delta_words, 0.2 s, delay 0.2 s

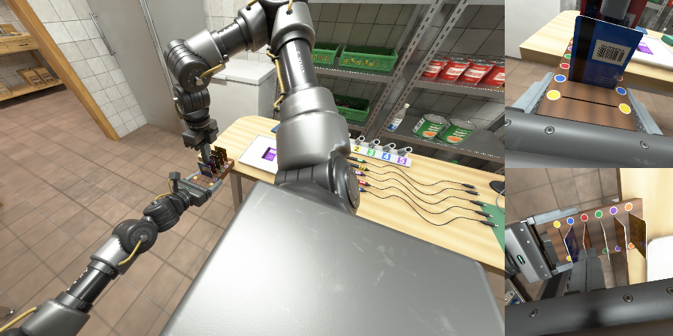R -156 390 438, 0 100 0, 44 0 90, 0. L -166 483 419, 42 25 87, 90 0 -44, 88. Camera 500, 0 71 70, 100 0 0

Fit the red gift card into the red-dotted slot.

R right 1 down 1 away 2 L right 0 tipaway 0 close 10
